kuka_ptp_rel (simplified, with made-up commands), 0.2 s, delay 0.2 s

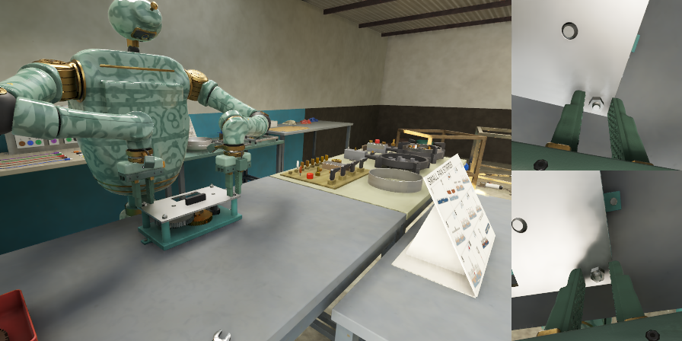R joints 82 39 -104 132 -143 97 65, 304 -132 97, 0 0 -100, 3 -100 1, 25. L joints 64 29 -73 104 104 -119 -70, 428 106 97, 0 0 -100, 0 100 0, 25. Torso joints 369. Base. Camera 1049 -484 399, -64 72 -26, 74 67 1

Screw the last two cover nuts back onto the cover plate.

R: PTP_REL {A1 4.21, A2 -1.18, A3 -4.35, A4 0.07, A5 2.74, A6 -4.64, A7 -21.79}
L: PTP_REL {A1 1.96, A2 0.27, A3 -2.61, A4 0.01, A5 -0.23, A6 2.66, A7 24.51}
